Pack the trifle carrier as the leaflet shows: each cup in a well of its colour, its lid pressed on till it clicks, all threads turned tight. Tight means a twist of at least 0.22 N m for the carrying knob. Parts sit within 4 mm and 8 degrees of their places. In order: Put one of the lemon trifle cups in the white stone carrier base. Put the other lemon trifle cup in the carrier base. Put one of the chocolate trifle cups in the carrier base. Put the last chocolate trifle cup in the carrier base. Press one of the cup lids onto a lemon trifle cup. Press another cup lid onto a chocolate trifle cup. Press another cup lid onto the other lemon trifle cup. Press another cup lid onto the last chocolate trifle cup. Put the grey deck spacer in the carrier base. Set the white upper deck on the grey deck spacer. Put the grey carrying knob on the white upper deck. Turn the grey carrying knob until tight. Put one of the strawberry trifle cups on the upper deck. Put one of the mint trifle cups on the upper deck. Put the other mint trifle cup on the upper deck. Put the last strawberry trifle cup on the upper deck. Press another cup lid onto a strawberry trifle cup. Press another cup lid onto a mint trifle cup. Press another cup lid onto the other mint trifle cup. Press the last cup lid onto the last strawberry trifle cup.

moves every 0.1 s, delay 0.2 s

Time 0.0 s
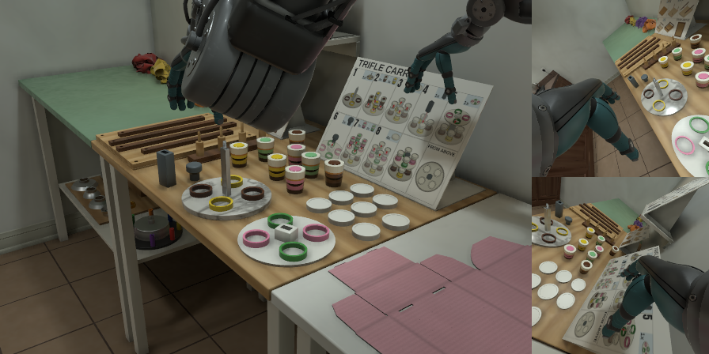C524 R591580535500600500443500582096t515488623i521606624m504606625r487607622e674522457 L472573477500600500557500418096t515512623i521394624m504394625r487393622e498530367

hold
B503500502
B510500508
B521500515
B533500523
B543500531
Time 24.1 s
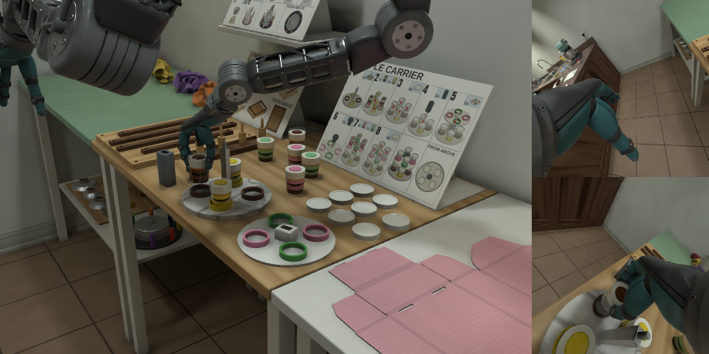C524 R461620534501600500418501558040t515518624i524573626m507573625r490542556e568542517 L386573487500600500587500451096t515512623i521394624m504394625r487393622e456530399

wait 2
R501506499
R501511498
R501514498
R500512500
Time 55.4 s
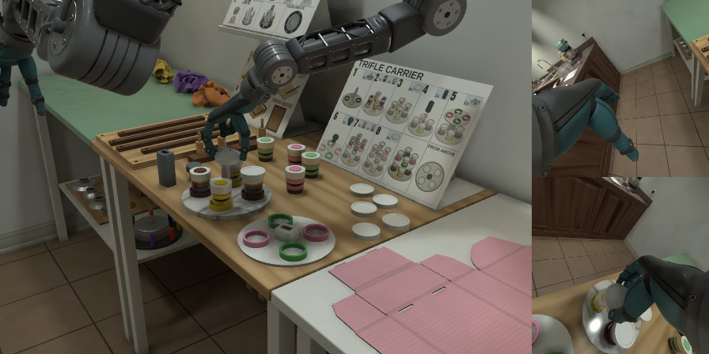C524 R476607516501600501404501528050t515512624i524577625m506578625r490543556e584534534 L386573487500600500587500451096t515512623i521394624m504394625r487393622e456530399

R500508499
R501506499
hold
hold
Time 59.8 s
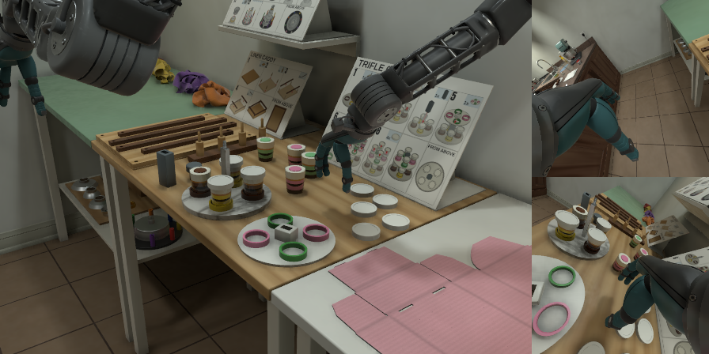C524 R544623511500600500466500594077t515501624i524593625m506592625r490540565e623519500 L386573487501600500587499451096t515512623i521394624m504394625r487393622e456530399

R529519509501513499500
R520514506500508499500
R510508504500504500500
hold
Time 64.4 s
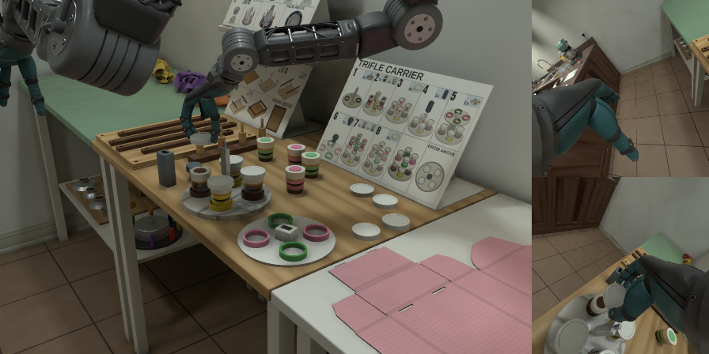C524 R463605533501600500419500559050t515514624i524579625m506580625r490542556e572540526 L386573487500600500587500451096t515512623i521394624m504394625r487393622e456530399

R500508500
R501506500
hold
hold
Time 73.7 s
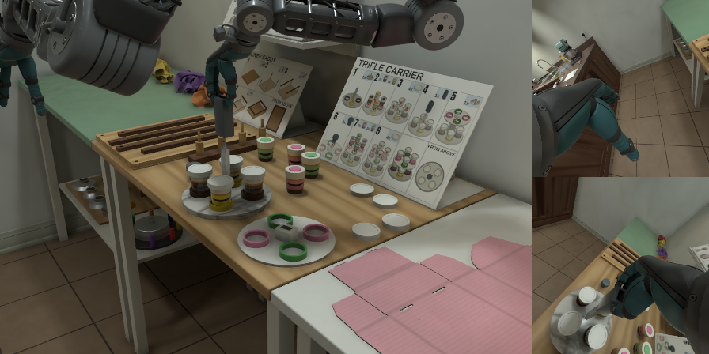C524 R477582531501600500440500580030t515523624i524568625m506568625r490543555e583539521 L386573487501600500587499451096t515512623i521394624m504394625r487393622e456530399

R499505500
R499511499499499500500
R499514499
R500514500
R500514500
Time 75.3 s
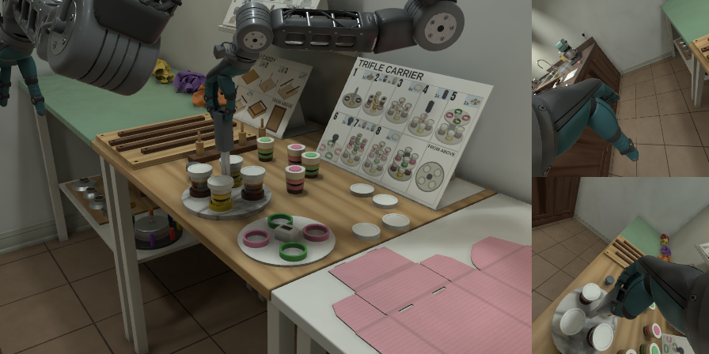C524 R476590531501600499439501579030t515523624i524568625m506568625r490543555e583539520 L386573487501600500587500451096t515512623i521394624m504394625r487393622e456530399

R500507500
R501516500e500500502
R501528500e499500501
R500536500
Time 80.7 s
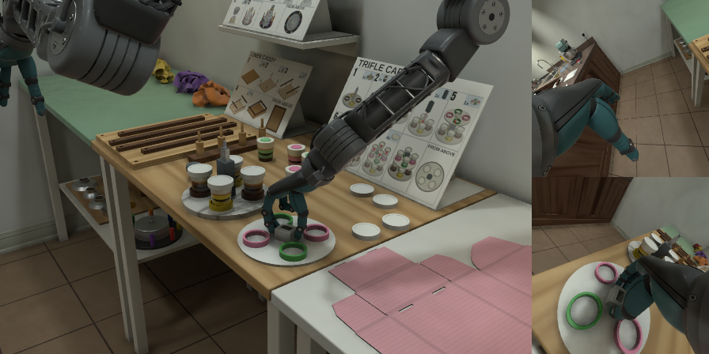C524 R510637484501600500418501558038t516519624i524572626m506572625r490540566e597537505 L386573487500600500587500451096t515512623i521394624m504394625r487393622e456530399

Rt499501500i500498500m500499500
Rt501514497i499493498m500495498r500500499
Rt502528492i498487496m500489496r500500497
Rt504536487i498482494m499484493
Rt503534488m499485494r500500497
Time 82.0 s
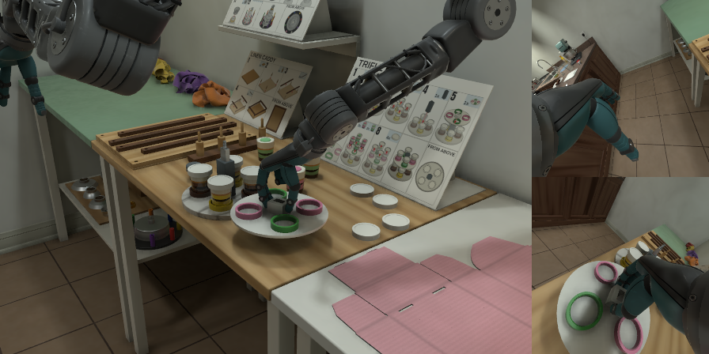C524 R505619491501600500422501563032t515522624i525569625m507569625r490541557e601534509 L386573487501600500587499451096t515512623i521394624m504394625r487393622e456530399

R479453528500506500500
R476459533501506500500
R473467538501506500500e484505512
R470480543500507500500e477508514
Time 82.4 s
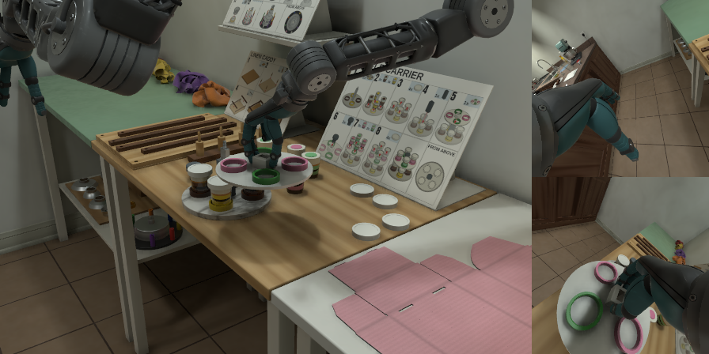C524 R496599505501600500429501570032t515522624i525569625m507569625r490542556e600534513 L386573487501600500587500451096t515512623i521394624m504394625r487393622e456530399

R467491547500506500500
R467498546500506500500
R469499543501506500500
R476499534
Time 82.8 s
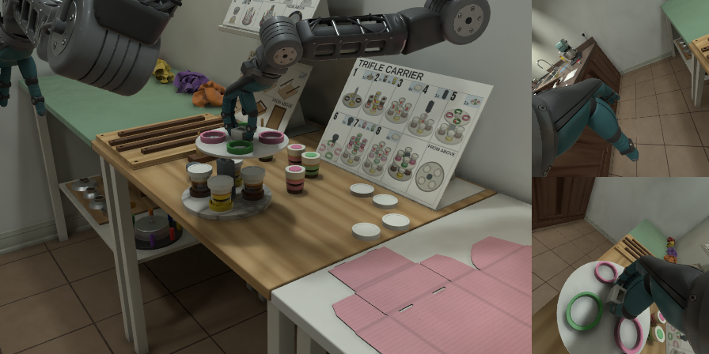C524 R482595523501600500435501576032t515522624i525569625m507569625r490542556e590537519 L386573487500600500587500451096t515512623i521394624m504394625r487393622e456530399

R484500524500503500500
R492502512
R497504504
R500504500t505535487i497481494r500501499
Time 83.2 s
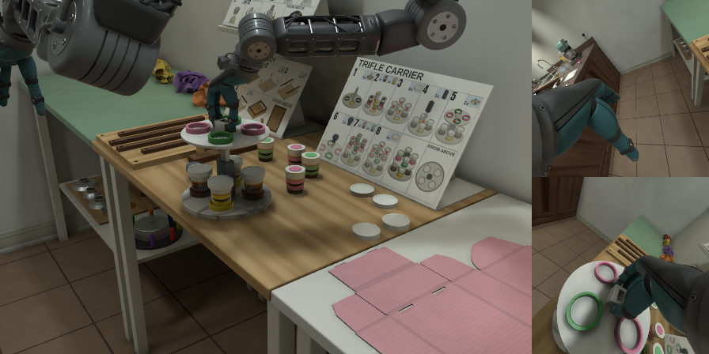C524 R477595531501600500438501578032t515522624i525569625m507569625r490542556e583539521 L386573487500600500587500451096t515512623i521394624m504394625r487393622e456530399

R501503500
hold
hold
hold
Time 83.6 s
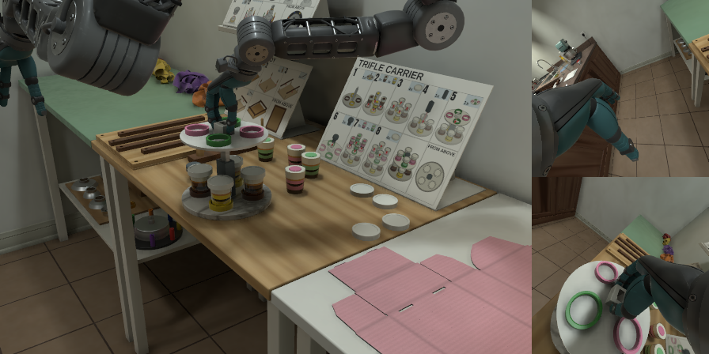C524 R477597531501600500438501578032t516522624i524569625m507569625r490543556e583539520 L386573487501600500587499451096t515512623i521394624m504394625r487393622e456530399

R500505500500501501500
R500511500e498500500
R500515500500501500500e497501500
R500515500e497501499
R500514500
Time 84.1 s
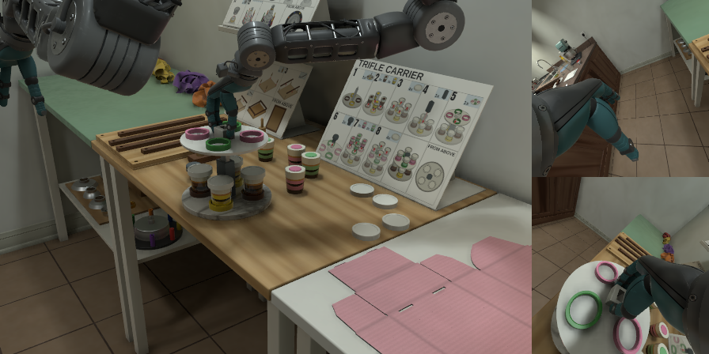C524 R477600531501600500439500579032t516522624i524569625m507569625r490543556e583539520 L386573487501600500587500451096t515512623i521394624m504394625r487393622e456530399

R500511499
R499506500
R499502500
hold
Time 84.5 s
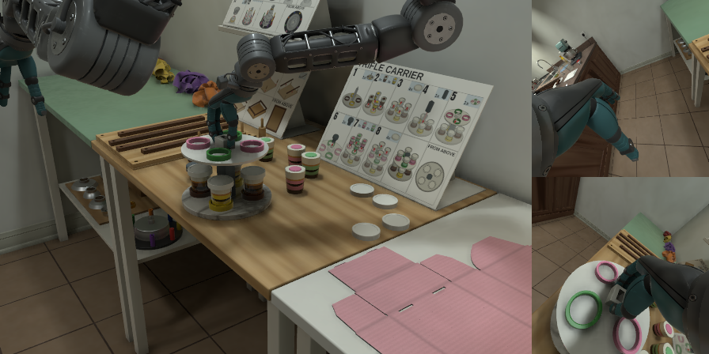C524 R477605531501600500439500579032t516522624i524569625m507569625r490543556e582540519 L386573487501600500587500451096t515512623i521394624m504394625r487393622e456530399

hold
R500505500
R500510500
R500512500
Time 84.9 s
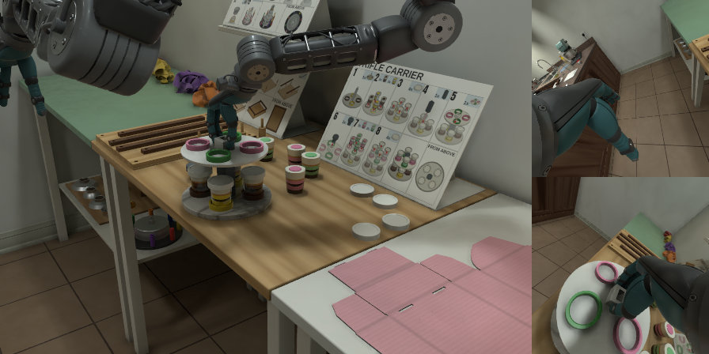C524 R477606531501600500439500579032t516522624i524569625m507569625r490543556e582540519 L386573487501600500587499451096t515512623i521394624m504394625r487393622e456530399

R500510500
R500508500
R500506500
R500503500
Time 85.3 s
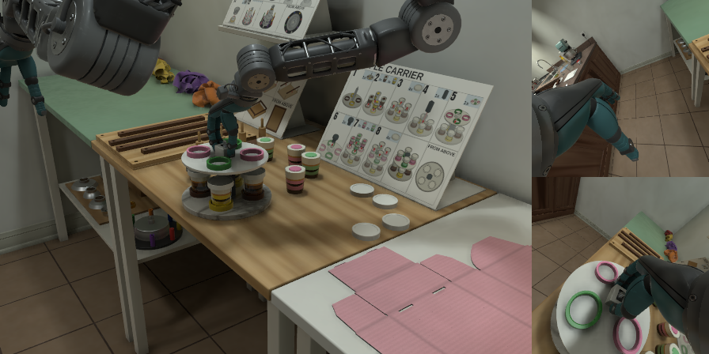C524 R477611531501600500439500579032t516522624i524569625m507569625r490543556e581540518 L386573487501600500587499451096t515512623i521394624m504394625r487393622e456530399

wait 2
Rt501519496i499490498m499491497
R501501500t500499500i500499500m500499500
Rt500498500i500502500m500502500
R501500500t500497500i500504500m500504500
Rt500492500i500510500m500510500r500499502
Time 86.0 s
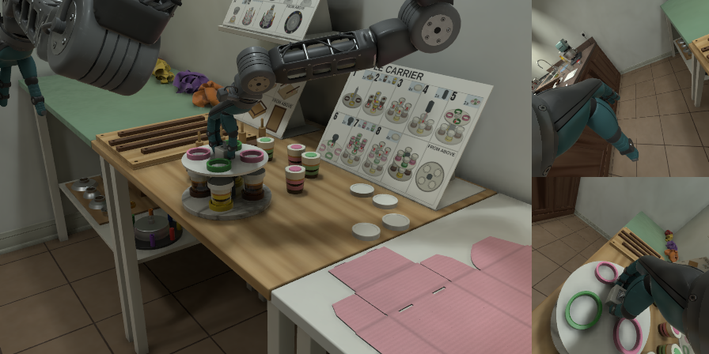C524 R477611532501600500439500579036t516519624i524571626m506571625r490543556e581540518 L386573487501600500587500451096t515512623i521394624m504394625r487393622e456530399

R500498500t499487500i500515500m500515500r500499505
R499490501500498500500t499491500i500510500m500510500r500499505
R497480504500496500500t499496500r500499505
R491475513500491500500r500499505
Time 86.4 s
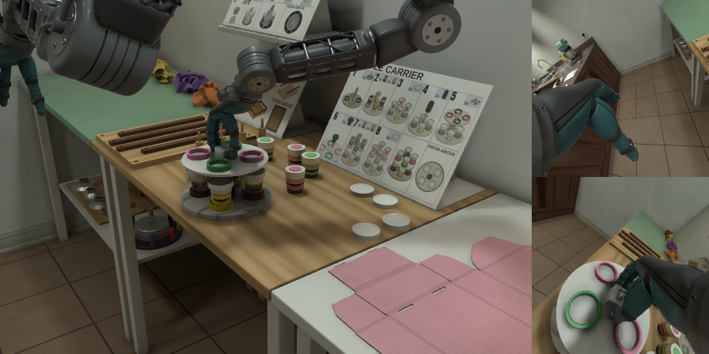C524 R477610531501600500438501579060t515509625i524584626m506584625r490542560e581540519 L386573487501600500587499451096t515512623i521394624m504394625r487393622e456530399

R483477522500486500500t500501500r500499504
R477484530500482500500r500499503e488489539
R475491533500481500500
R474497535500482500500
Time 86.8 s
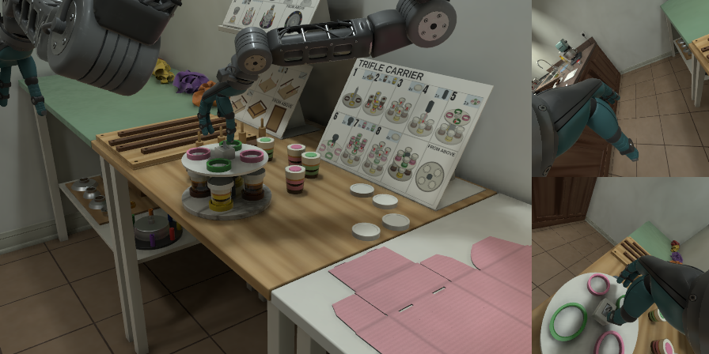C524 R471601539501600500425501567061t515509625i524584626m506584625r490541565e579537529 L386573487500600500587500451096t515512623i521394624m504394625r487393622e456530399

R474501534499482500500
R475509533499482500500
R477517531500482500500
R482528524500482501500
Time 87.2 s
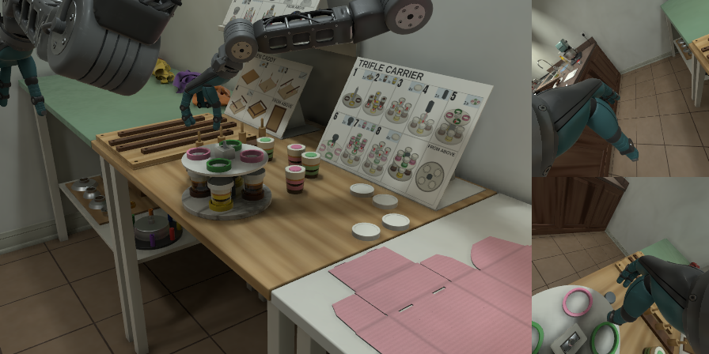C524 R460601553501600500411501545060t515509625i524584626m506584625r490540566e570532543 L386573487500600500587500451096t515512623i521394624m504394625r487393622e456530399

R487535517500482501500
R494540510500483500500
R496538505500484500500
R499531503500488500500
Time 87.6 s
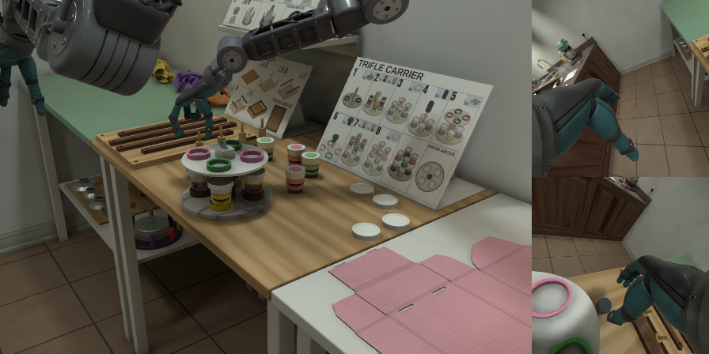C524 R454616561501600500402501519060t515509625i524584626m506584625r490540566e560528549 L386573487500600500587500451096t515512623i521394624m504394625r487393622e456530399

R500522502500492501500
R500512499
hold
R500500500
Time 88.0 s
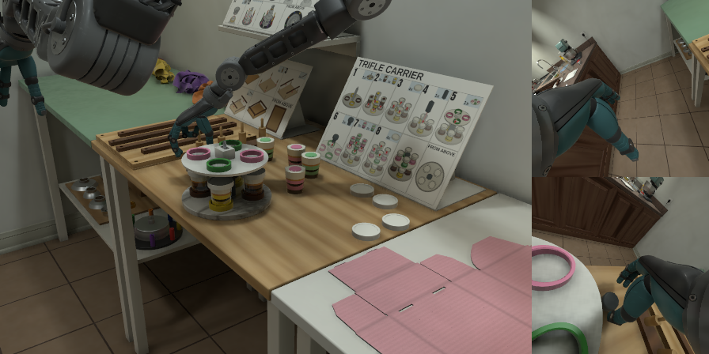C524 R454624562500600500400500509060t515509625i524584626m506584625r490540566e553527550 L386573487500600500587500451096t515512623i521394624m504394625r487393622e456530399

hold
R501502500t500504500i499496500m500495500
R500509499
R499516499t500504500i500496500m500495500
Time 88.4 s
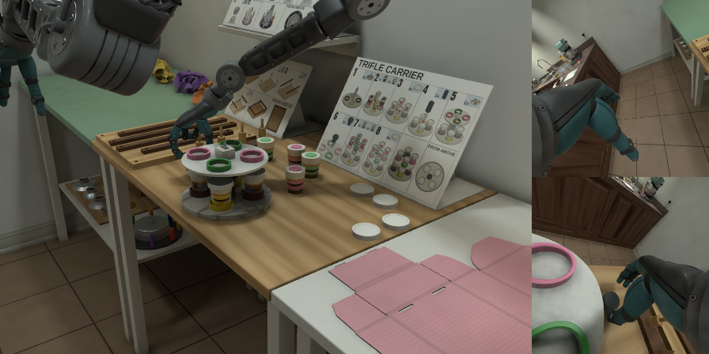C524 R454625562500600500400500509056t515511625i524582626m506582625r490540566e553527549 L386573487501600500587500451096t515512623i521394624m504394625r487393622e456530399

R499519499t500504500i500495500m500495500
R499517500t500504500i500495500m500495500
R500512500t500504500i500495500m500495500
R500507500t500504500i500494500m500495500
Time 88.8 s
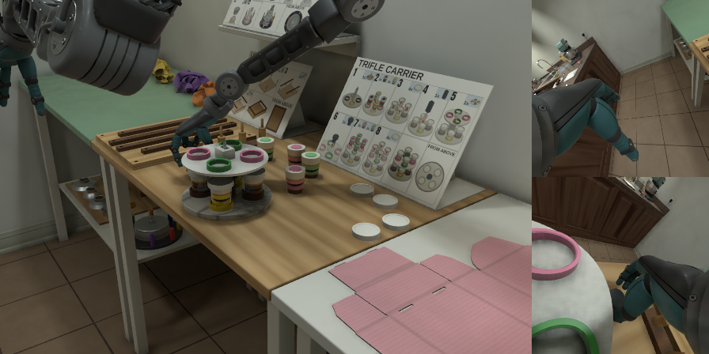C524 R454631562500600500400500509046t515515625i524577626m506576625r490540566e548528547 L386573487500600500587500451096t515512623i521394624m504394625r487393622e456530399

Rt500504500i500494500m500495500
Rt500504500i500494500m500495500
Rt500505500i500493500m500498500
Rt500501500i500498500
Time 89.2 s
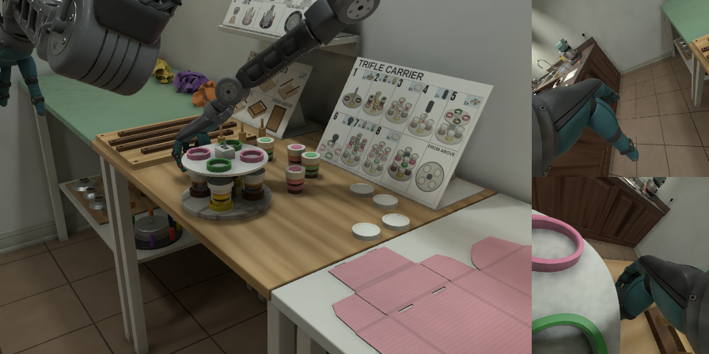C524 R454633562500600500400500509036t515519625i524569626m506570626r490540566e546528546 L386573487501600500587500451096t515512623i521394624m504394625r487393622e456530399

Rt500512498i499494498m500494498r500500499
Rt501522494i499490496m500490496r500500497
Ri499490497
R500498500500498500500t502522495i499489498m499489497r500500497
R500490499500490500500t502522495i498489498r500500497
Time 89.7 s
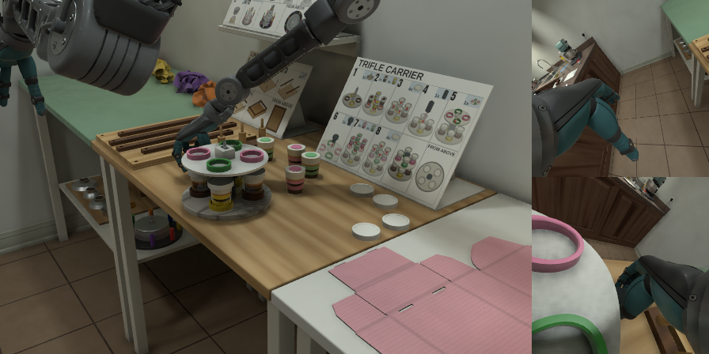C524 R454633562500600500400500509033t515521624i524568625m507569625r490540563e546528546 L386573487501600500587499451096t515512623i521394624m504394625r487393622e456530399

R501482499500481500500i498488497
R503477499500473499500t503524494i498487497m500488496r500500497
R503476497499469500500t503527493i498486496m500487495
R502474496499466500500t503530491i498485495m500486494r500501497
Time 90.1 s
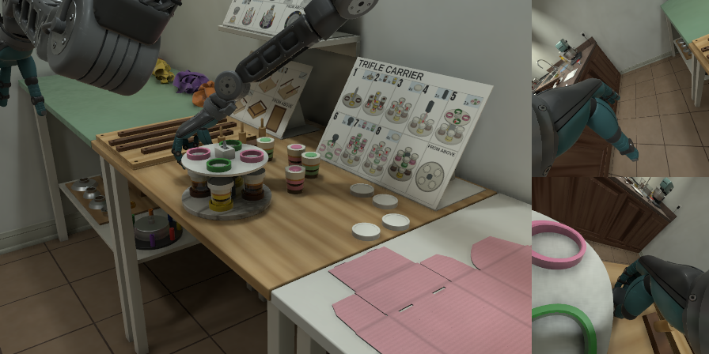C524 R454628561500600500400500492033t515521624i524568626m506569626r490540560e547524552 L386573487501600500587500451096t515512623i521394624m504394625r487393622e456530399

R502472496499463500500
R502470496499460500500
R502470497499459500500r500501499
R503471496500459500500
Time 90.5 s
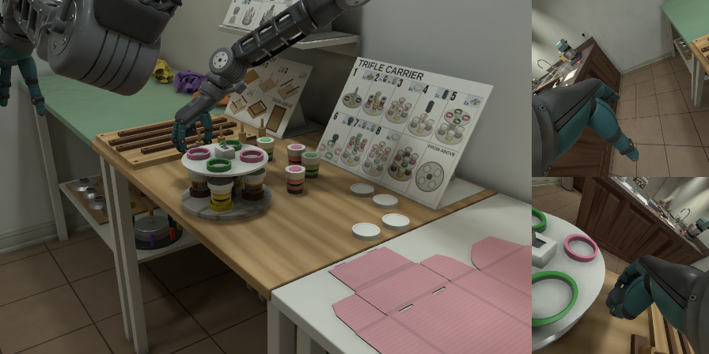C524 R455616559500600500420500440032t515521624i524568625m506568625r490541557e545520555 L386573487501600500587500451096t515512623i521394624m504394625r487393622e456530399

R504471495500460500500
R506472493500460499500r499501499
R507472492500459499500
R509474488499459499500
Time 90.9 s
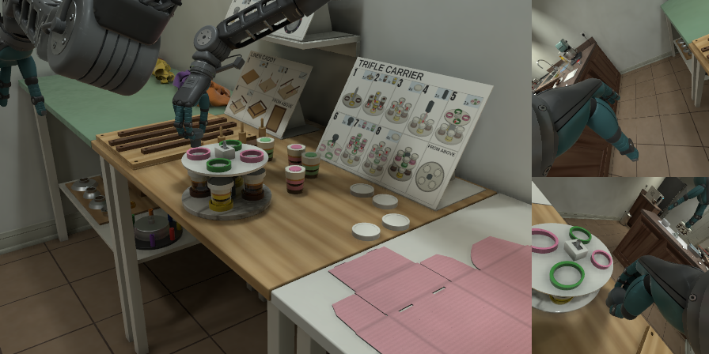C524 R457604557499600500464500407032t515521624i524568625m506568625r490542556e537515557 L386573487500600500587500451096t515512623i521394624m504394625r487393622e456530399

R511477486499459499500
R513480484500459499500e486489502
R514482482500459499500e489489502
R516485480500460499500
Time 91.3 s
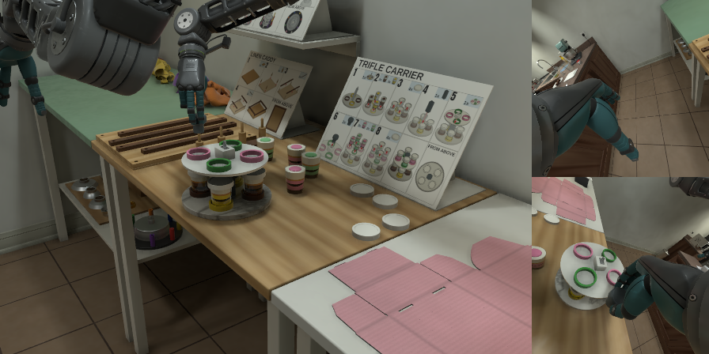C524 R461595552499600499521499402032t515521624i524568625m506568625r489543556e531511557 L386573487500600500587500451096t515512623i521394624m504394625r487393622e456530399

R517489478500460499500
R517491477500460499500
R517493477500460500500
R517495477500460500500
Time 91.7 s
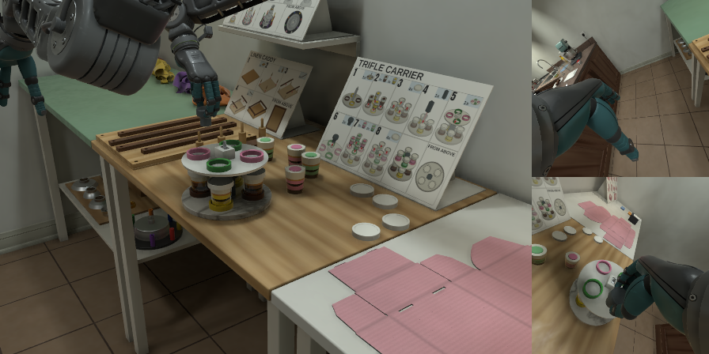C524 R467590544500600499565499424032t515521624i524568625m506568625r489543556e529509558 L386573487501600500587499451096t515512623i521394624m504394625r487393622e456530399

R518498478500460500500e496496501
R516499479500465499500
R513499483500472499500
R509501488500482499500
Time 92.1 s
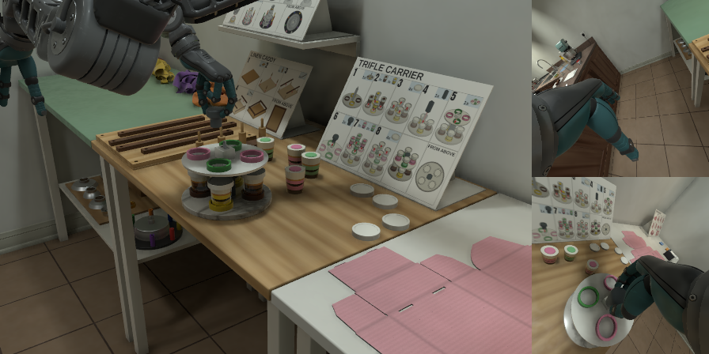C524 R474589535500600500595500470032t515521624i524568625m506568625r489543556e527508558 L386573487501600500587499451096t515512623i521394624m504394625r487393622e456530399

R504505494500492500500
R501507499
R500506500
hold
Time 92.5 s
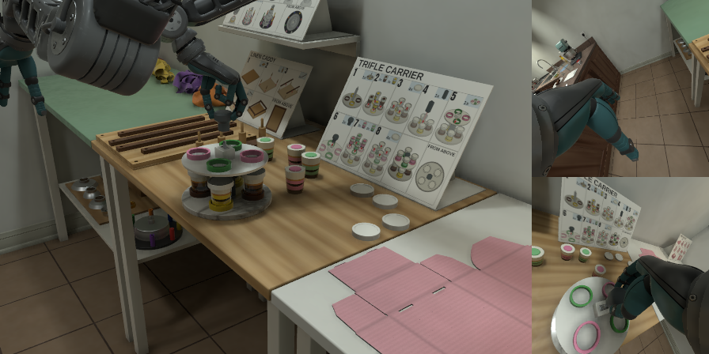C524 R477590531500600500600500491032t515521624i524568625m506568625r489543556e527508557 L386573487501600500587499451096t515512623i521394624m504394625r487393622e456530399

R500501500
hold
hold
R500506501
R501511501
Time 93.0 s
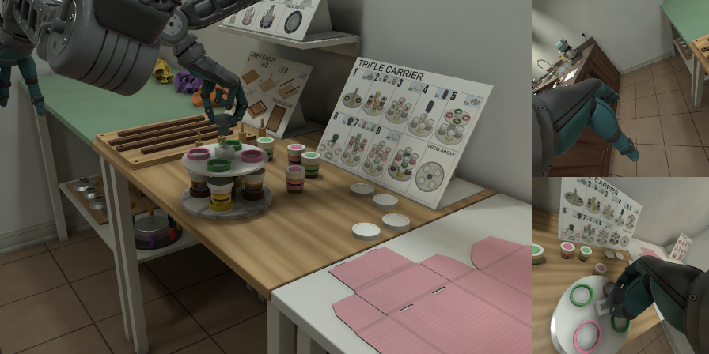C524 R477591531501600500600499491032t515521624i524568625m506568625r489543556e527509557 L386573487501600500587500451096t515512623i521394624m504394625r487393622e456530399

R501514501
R500512501
R500510500
R501508500
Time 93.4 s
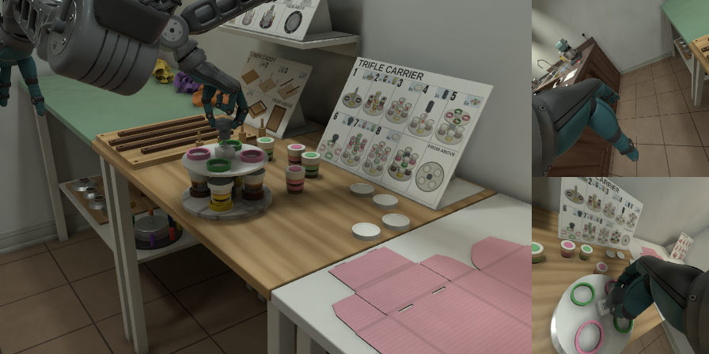C524 R477595532501600500600499491032t515521624i524568625m506568625r489543556e526510555 L386573487501600500587499451096t515512623i521394624m504394625r487393622e456530399

R501507500
R500505500
R501503500
R501502501
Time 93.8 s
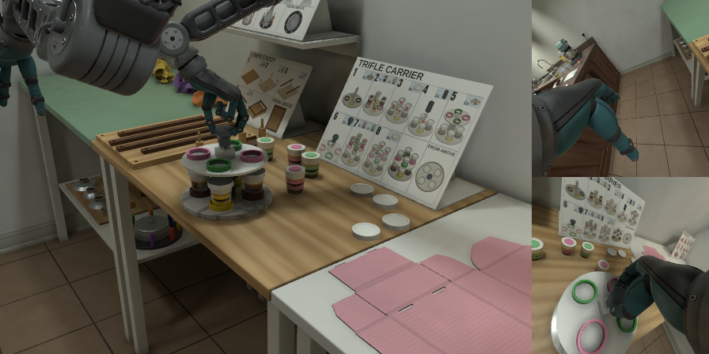C524 R477599531500600500600499491032t515520624i524567625m506568625r489543556e526511554 L386573487500600500587500451096t515512623i521394624m504394625r487393622e456530399

hold
hold
R500501500500514500500t504528492i498487496m500488496
R500500500500530500500t504526493i498488497m500489496
R500500500500546500500t504524494m500489497
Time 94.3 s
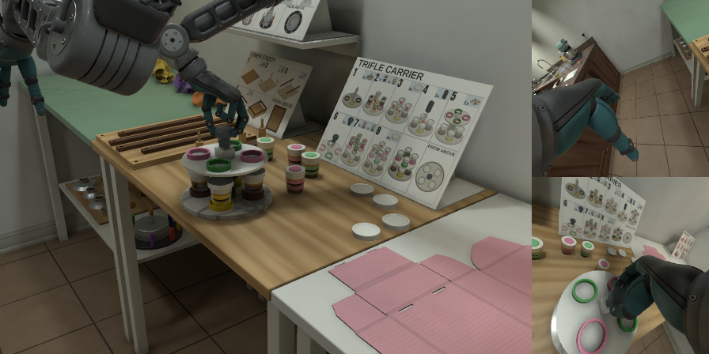C524 R477599531500600500598500479032t515521624i524568625m506569625r489543556e526512554 L386573487501600500587500451096t515512623i521394624m504394625r487393622e456530399

R500500500500554500500t503523494i498488497m500490497e527505511
R500500500500559500500i498488497
R500500500500560500500t503522495i498489497
R500500500500560500500t503521495
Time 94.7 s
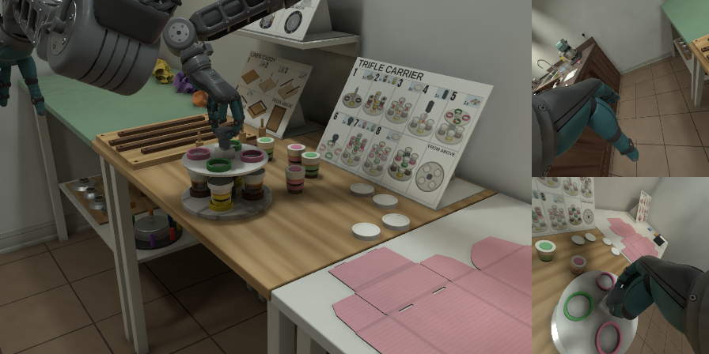C524 R477599531500600500566500425033t516521624i524568626m506569625r489543556e537514558 L386573487501600500587500451096t515512623i521394624m504394625r487393622e456530399

R500500501500559500500e550500514
R500500501500559500500m500490497
R501500501500559501500
R501500501500556501500
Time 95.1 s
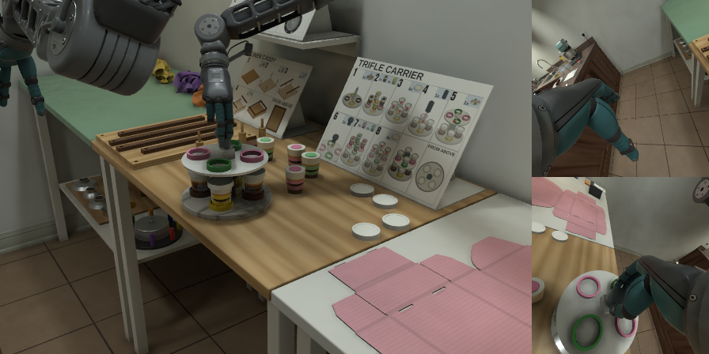C524 R477599531501600500480501402033t516521624i524568626m506569626r489543556e556515563 L386573487501600500587499451096t515512623i521394624m504394625r487393622e456530399

R501500501500553501500
R501500500500549500500e539506490
R500500500499547501500e542521473
R500500500500546501500e541531460
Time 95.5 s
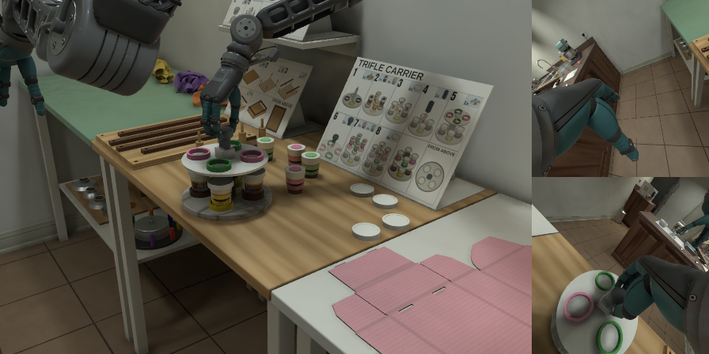C524 R476599531501600500420501439033t515521624i524568626m507569626r489543556e573514563 L386573487501600500587500451096t515512623i521394624m504394625r487393622e456530399

R501500500500547500500
R500500500500548500500
R500499500500551500500
R500499500501555500500
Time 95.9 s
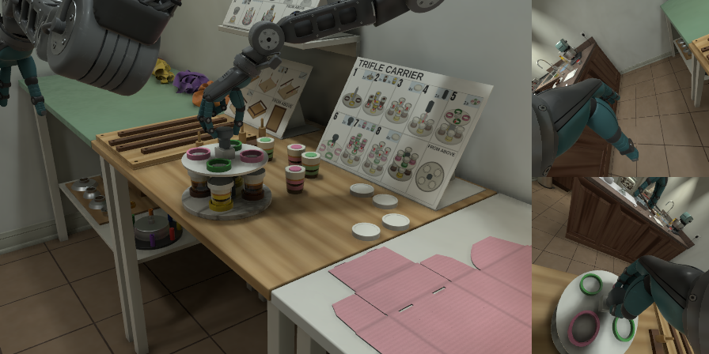C524 R476599531501600499400501500033t515521624i524568626m507569626r489543556e586527545 L386573488501600500587499451096t515512623i521394624m504394625r487393622e456530399

R500499501501559500500
R501500501501560500500e483525413
R501500501501556500500e474514450
R501500500501547499500e472508483
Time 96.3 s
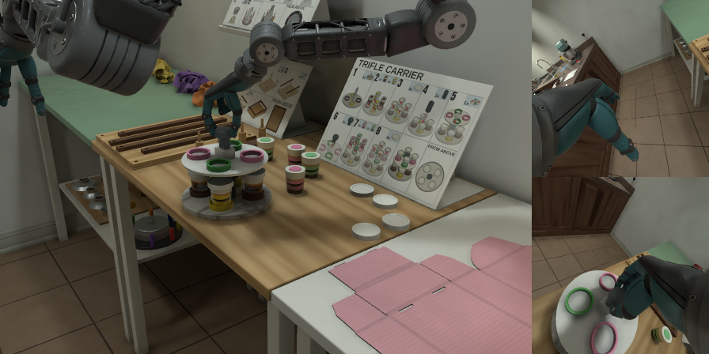C524 R476600531500600499424501564033t516521624i524568626m507569626r489543556e586540510 L386573487501600500587499451096t515512623i521394624m504394625r487393622e456530399

R501499500501533500500e478505498
R501499500500517500500
hold
hold
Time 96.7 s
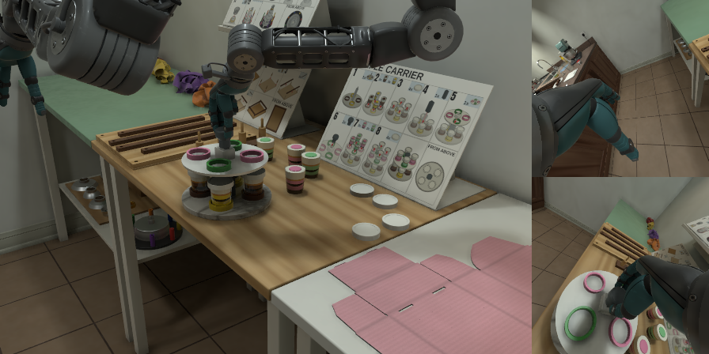C524 R477599531500600500463500593033t517521624i524569626m507569626r489543556e578543506 L386573487500600500587500451096t515512623i521394624m504394625r487393622e456530399

R500499499t501515497i498491498m500492497e499500506
Rt500505499i499497499m500497499e499499509
Rt500499500i500501500m500501500
R500500499500497500500t500497500i500503500m500503500
